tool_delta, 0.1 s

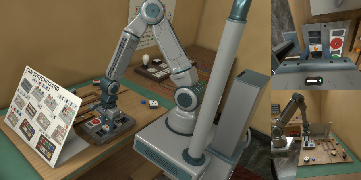R -66 690 861, 0 100 -1, -75 0 66, 44. Base. Camera 1578, 5 48 87, 99 -10 0

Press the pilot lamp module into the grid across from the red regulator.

R500500511500500500490 B500500500
